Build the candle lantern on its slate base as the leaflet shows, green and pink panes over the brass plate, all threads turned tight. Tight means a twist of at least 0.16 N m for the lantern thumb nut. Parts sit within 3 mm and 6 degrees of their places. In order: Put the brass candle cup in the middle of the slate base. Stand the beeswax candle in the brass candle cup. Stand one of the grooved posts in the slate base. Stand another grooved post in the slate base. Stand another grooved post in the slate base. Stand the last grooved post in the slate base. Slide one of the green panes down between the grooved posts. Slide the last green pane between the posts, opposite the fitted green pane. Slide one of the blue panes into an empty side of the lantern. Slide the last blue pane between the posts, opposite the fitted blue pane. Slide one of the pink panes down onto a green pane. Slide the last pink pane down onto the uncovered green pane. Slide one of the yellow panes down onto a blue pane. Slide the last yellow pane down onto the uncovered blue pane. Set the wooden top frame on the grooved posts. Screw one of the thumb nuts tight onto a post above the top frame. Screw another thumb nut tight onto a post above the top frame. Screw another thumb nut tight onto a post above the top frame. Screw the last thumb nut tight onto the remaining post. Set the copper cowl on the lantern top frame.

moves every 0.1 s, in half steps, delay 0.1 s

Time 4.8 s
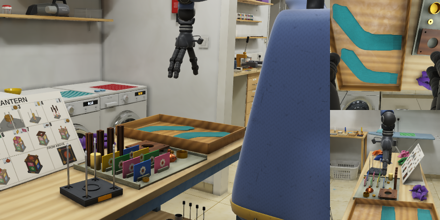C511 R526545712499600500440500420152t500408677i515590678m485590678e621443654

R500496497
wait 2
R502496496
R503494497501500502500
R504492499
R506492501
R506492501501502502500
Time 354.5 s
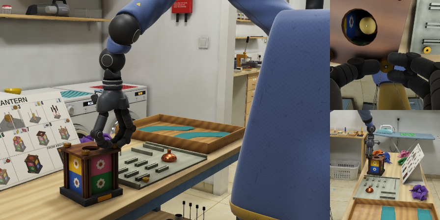C511 R463588551500600498571501571010t500482658i515513660m485514660e534437609

R499498498502602499500e493530526
R499498498502602499500
R499498498502602499500e494528525
R499498498502602499500
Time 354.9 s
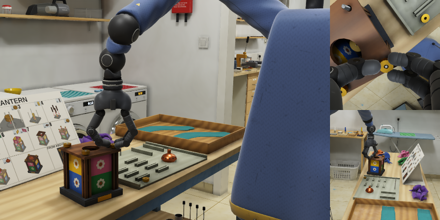C511 R463588551500600499600500505010t500482658i515514660m485515660e533443615

R499498498502604499500e495530522
R500498497502602499500
R500498497502602499500e495530522
R500498497500602500500
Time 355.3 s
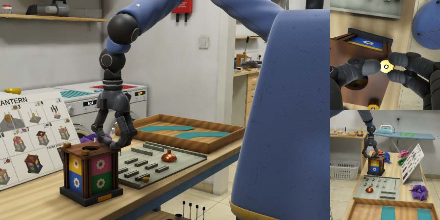C511 R463588552500600499577500436010t500482658i515514660m485515660e532449620

R500496497500602500500e496530521
R500496497500602497500
R500498497500602497500t500505498m500492496e494528518
R500498497502602499500
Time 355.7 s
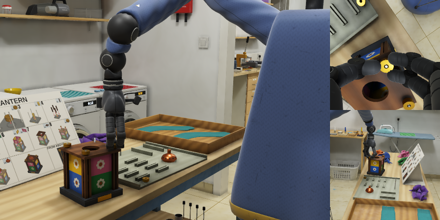C511 R463588552500600499523499403010t500482658i515514660m485515661e532455625

R500496497502602499500e495528517
R499496496500602500500
R499496496500602500500e498528517
R499496496500604500500
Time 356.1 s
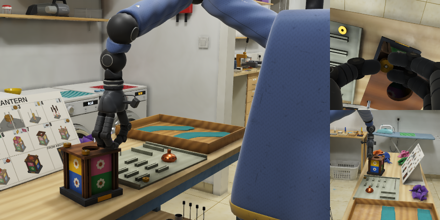C511 R464588552499600499444499417010t500482658i515513660m485514660e531461628

R497496497500604500500e496526514
R497496497500602500500
R497496497499602498500e497524513
R499498496499584498500
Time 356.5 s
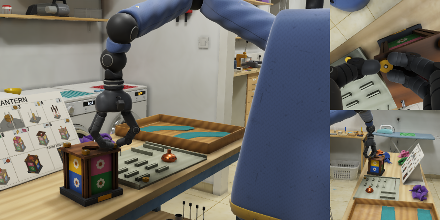C511 R464588552499600499405499468010t500481658i515513660m485514660e530466631

R499496498500544500500
hold
hold
R500496497500500500500
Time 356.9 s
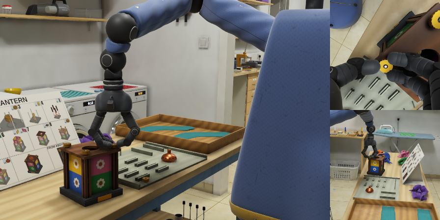C511 R464588551500600499400500506010t500481658i515513660m485514660e529468632

hold
R499496498
Rt500504498i500497498m500496498
R499496498500496500500t500501500i500499500m500499500
Rt500499500i500501500m500501500
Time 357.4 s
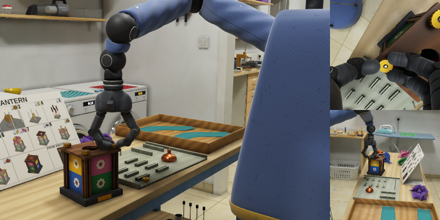C511 R464588551500600499400500507010t500481658i515513660m485514660e529468632

Rt500497500i500503500m500503500
R499498498500494500500t500496499i500504499m500504499
R500498497500488500500t500493501i500510500m500509500
R500498497498478501500t500493500i500512499m500509500
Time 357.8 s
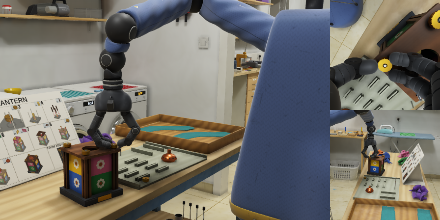C511 R463588552500600499400500503018t500477658i515517660m485517660e529468632

R502498496500462503500t500497500i500508500m500506500
R500498497501440502500t500501500i500503500
R500498497500420500500t500502500i500499500e501480489
R499498498500406500500i500499500
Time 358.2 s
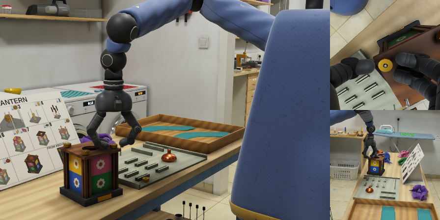C511 R464588552500600499404499470030t500473659i515526660m485524660e530467631

R500496500500402500500
R500498500500402500500e504478489
R499498498500402500500
R499498496498402501500e506476488
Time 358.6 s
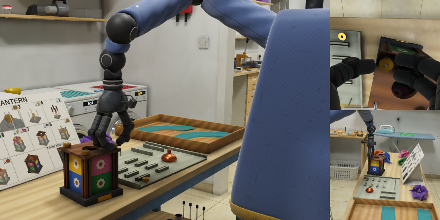C511 R463588552500600499446499416028t500474659i515525660m485525660e530462629

R500498497498400501500
R500498497500398500500e504476486
R499496498501398502500
R497498497501398502500e503474482
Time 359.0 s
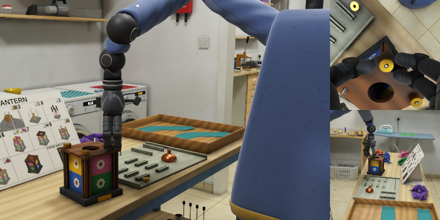C511 R463588552500600499507499400028t500474659i515525660m485525660e531456625

R499498496498396501500
R500496497500396500500e503474482
R500496497500396500500e504472479
R499498496498398501500
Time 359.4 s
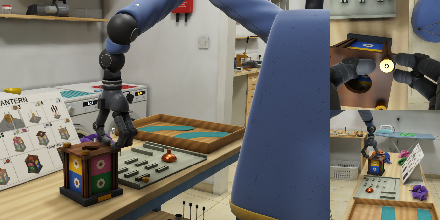C511 R463588552500600499579500439028t500474659i515525660m485525660e532451621

R501498494498398501500e502476480
R500498497498398501500
R499496496501396502500e503472475
R502500496501398502500e504474473
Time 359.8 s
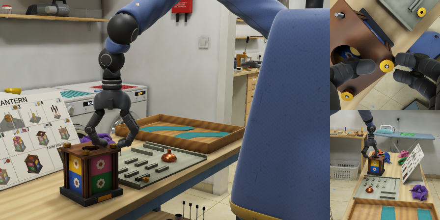C511 R463587551500600499600500499028t500474659i515525660m485525660e533444616

R502496496498396501500
R502498496498398501500e504474476
R500498497500398500500
R502498496500398500500
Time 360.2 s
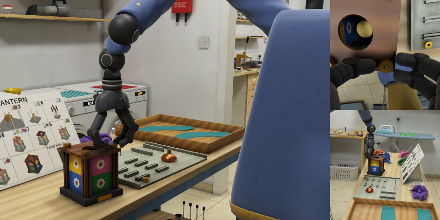C511 R463588551500600499574501567028t500474659i515525660m485525660e534438611

R502498496498396501500e504476473
R503496497498396501500
R504496499500398500500
R503498497500398500500e502478470
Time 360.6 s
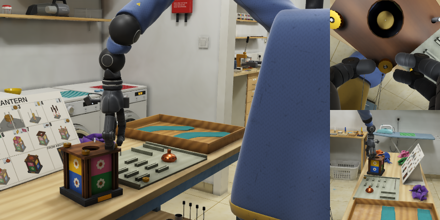C511 R463587551500600499499501600028t500474659i515525660m485525660e534432604

R502500499498398501500
R500496497498396501500e504476466
R502496499498398501500
R500496497501426502500
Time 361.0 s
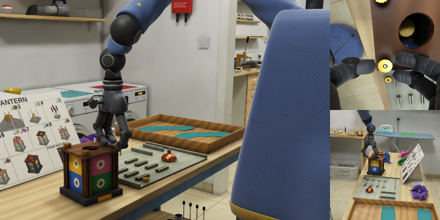C511 R463588551500600499432501573028t500474659i515525660m485525660e535427597

R502498499500466500500
hold
hold
hold
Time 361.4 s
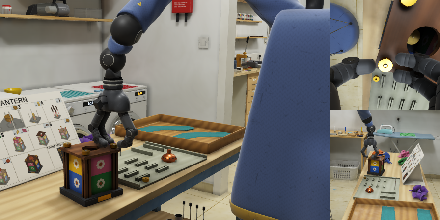C511 R464588551500600499416501554028t500474659i515525660m485525660e535425593

R499498496
hold
R499500496
hold
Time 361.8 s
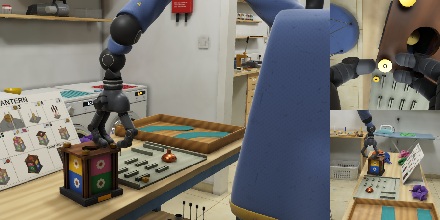C511 R463588551500600499416501555028t500474659i515525660m485525660e535425593

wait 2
R503498497t500505500i500495500m500495500
R503498497501502502500
Ri500495500m500495500
R500496497500502500500t500503500i500495500m500495500
